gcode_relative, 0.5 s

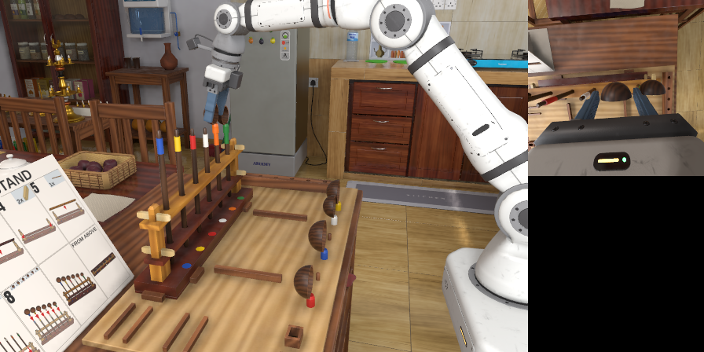R 708 -240 292, 27 -4 -96, -9 -100 2, 62. Base. Camera 393 785 542, 17 -92 -36, -98 -18 -1

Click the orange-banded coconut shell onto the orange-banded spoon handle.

G91 G1 X-4.3 Y0.2 Z23.7 A0.2 B1.4 C0.0 S61.5
